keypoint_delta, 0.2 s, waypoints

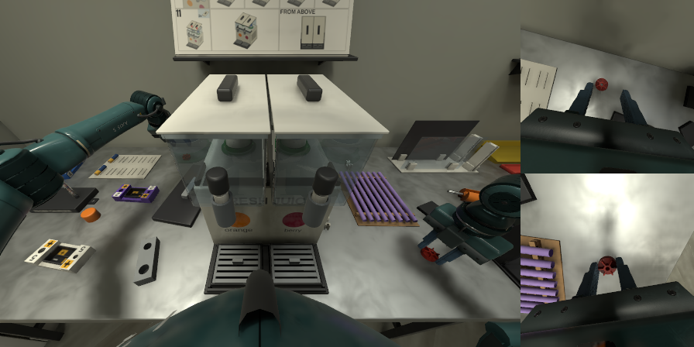R 427 429 194, 0 100 0, 35 0 -94, 32. L -309 357 588, 2 88 48, 100 -3 1, 50. Base. Head 0 41. Camera 438, 0 66 75, 100 0 0

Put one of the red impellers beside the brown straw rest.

R500500500511500471489500530 L502514512498496506498496505 B500500500 E500500
